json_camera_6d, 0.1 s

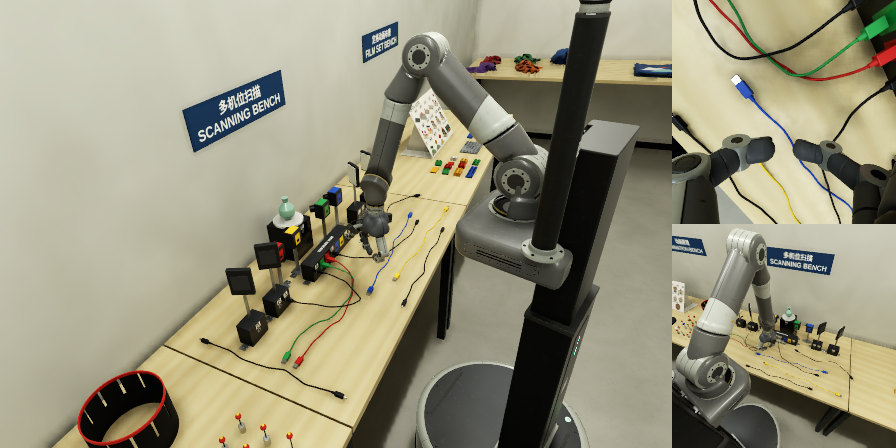R 125 110 1454, 0 87 50, -44 -45 78, 17, tips 0 -21 158, 30 124 157, 0 19 160, -30 125 157. Base. Camera 956, -8 -85 -52
{"arm": {"position": [0.125, 0.110, 1.454], "rotation": [-0.899, 0.218, -0.381, -0.439, -0.446, 0.780], "gripper": 0.017, "thumb": [0.000, -0.021, 0.158], "index": [0.030, 0.124, 0.157], "middle": [0.000, 0.019, 0.160], "ring": [-0.030, 0.125, 0.157]}, "base": [0.000, 0.000, 0.000]}

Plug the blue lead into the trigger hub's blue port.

{"arm": {"position": [0.136, 0.129, 1.428], "rotation": [-0.766, 0.319, -0.558, -0.643, -0.369, 0.672], "gripper": 0.017, "thumb": [0.000, -0.022, 0.158], "index": [0.030, 0.125, 0.157], "middle": [0.000, 0.019, 0.160], "ring": [-0.030, 0.126, 0.156]}, "base": [0.000, 0.000, 0.000]}
